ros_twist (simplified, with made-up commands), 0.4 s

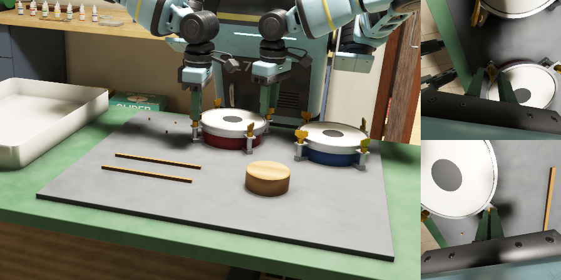R 453 -108 85, 0 0 -100, 100 5 0, 3. L 335 49 87, 0 1 -100, 92 -40 0, 28. Base. Camera 1582 205 489, -90 -22 -37, -25 97 5

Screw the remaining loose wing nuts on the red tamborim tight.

right_twist: {linear: {x: 0.000, y: 0.001, z: 0.000}, angular: {x: 0.02, y: 0.00, z: -0.02}}
right_gripper: {position: 0.043}
left_twist: {linear: {x: 0.000, y: 0.000, z: 0.000}, angular: {x: 0.00, y: 0.00, z: 0.01}}
left_gripper: {position: 0.000}
cmd_vel: {linear: {x: 0.000, y: 0.000}, angular: {z: 0.000}}
